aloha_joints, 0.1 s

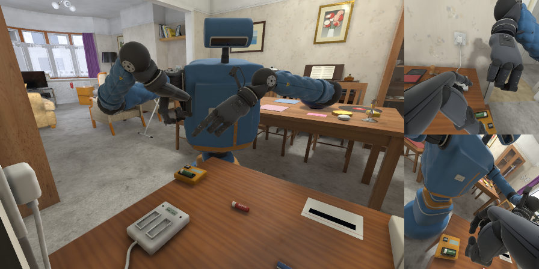R joints 86 46 -48 93 119 -106 -66, 497 -231 939, 0 6 -100, -53 85 5, 0, tips 18 35 106, 25 56 106, 6 44 74, -13 40 66. L joints 97 16 -78 95 83 -51 61, 520 -141 925, -40 -52 -75, -84 55 6, 71, tips 17 13 122, 29 -105 124, 6 -44 75, -13 -40 67. Torso joints 200. Camera 1079 -221 1108, -94 11 -33, 12 99 -1
[1.700, 0.272, -1.357, 1.657, 1.447, -0.888, 1.066, 0.74, 0.017, 0.013, 0.122, 0.029, -0.105, 0.124, 0.006, -0.044, 0.075, -0.013, -0.040, 0.067, 1.499, 0.799, -0.829, 1.628, 2.077, -1.855, -1.154, 0.00, 0.018, 0.035, 0.106, 0.025, 0.056, 0.106, 0.006, 0.044, 0.074, -0.013, 0.040, 0.066, 0.200]

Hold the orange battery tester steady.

[1.653, 0.238, -1.367, 1.623, 1.444, -0.839, 1.026, 0.74, 0.017, 0.013, 0.122, 0.029, -0.105, 0.123, 0.006, -0.044, 0.075, -0.013, -0.040, 0.067, 1.595, 0.724, -0.981, 1.562, 2.076, -1.885, -1.256, 0.04, 0.018, 0.032, 0.107, 0.026, 0.060, 0.109, 0.006, 0.044, 0.075, -0.013, 0.040, 0.067, 0.201]
